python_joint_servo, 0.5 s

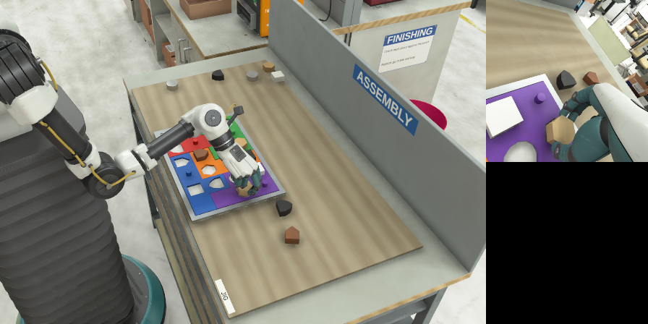R joints 14 7 91 -28 -92 68, 453 -377 55, 0 0 -100, 29 -96 0, 35, tips 15 20 124, 24 70 126, 6 71 125, -10 42 56, -22 41 51. Torso joints 449. Base. Camera -110 -1138 1021, 43 59 -68, 81 -59 0
arm.servo_j([0.238, 0.129, 1.586, -0.492, -1.602, 1.192])
arm.gripper.move(0.035)
arm.move_thumb(0.015, 0.020, 0.124)
arm.move_index(0.024, 0.070, 0.126)
arm.move_middle(0.006, 0.071, 0.125)
arm.move_ring(-0.010, 0.042, 0.056)
arm.move_little(-0.022, 0.041, 0.051)
torso.move(0.449)
base.move(0.000, 0.000, 0.000)

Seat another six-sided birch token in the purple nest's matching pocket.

arm.servo_j([0.242, 0.129, 1.571, -0.491, -1.606, 1.241])
arm.gripper.move(0.020)
arm.move_thumb(0.016, 0.035, 0.121)
arm.move_index(0.023, 0.062, 0.124)
arm.move_middle(0.006, 0.065, 0.123)
arm.move_ring(-0.011, 0.042, 0.056)
arm.move_little(-0.021, 0.041, 0.052)
